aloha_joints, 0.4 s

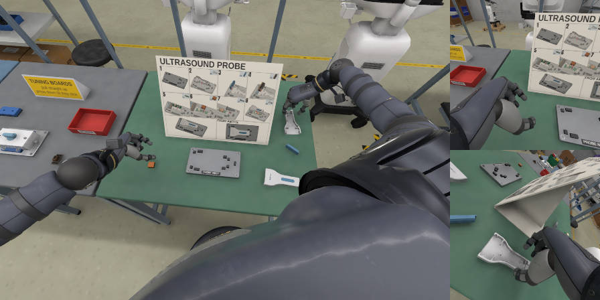R joints 9 59 -7 64 99 -76 -89, 434 -524 46, 0 0 -100, 47 88 0, 28, tips 15 17 124, 15 77 126, 7 44 74, -10 40 65, -21 39 60. L joints 55 47 -85 114 30 -38 90, 485 43 125, -7 -58 -82, -99 11 0, 24, tips 15 -20 125, 15 -74 125, 6 -43 74, -10 -40 66, -22 -39 60. Torso joints 833. Base. Head -28 61. Camera 108 -31 666, 42 -23 -88, -47 -88 0
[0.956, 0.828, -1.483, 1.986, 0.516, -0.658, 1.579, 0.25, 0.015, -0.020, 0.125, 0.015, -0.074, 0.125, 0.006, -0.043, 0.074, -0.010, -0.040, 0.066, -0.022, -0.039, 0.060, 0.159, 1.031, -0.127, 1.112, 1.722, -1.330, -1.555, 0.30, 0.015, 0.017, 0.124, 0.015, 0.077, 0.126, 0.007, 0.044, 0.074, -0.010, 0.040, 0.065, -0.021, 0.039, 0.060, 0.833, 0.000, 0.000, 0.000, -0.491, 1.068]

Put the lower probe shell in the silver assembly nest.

[0.955, 0.828, -1.483, 1.987, 0.515, -0.658, 1.579, 0.25, 0.015, -0.020, 0.125, 0.015, -0.075, 0.125, 0.006, -0.043, 0.075, -0.010, -0.040, 0.067, -0.021, -0.039, 0.060, 0.119, 1.000, -0.122, 1.099, 1.717, -1.294, -1.592, 0.27, 0.015, 0.018, 0.124, 0.015, 0.076, 0.125, 0.007, 0.044, 0.075, -0.010, 0.040, 0.066, -0.021, 0.039, 0.059, 0.833, 0.000, 0.000, 0.000, -0.490, 1.068]
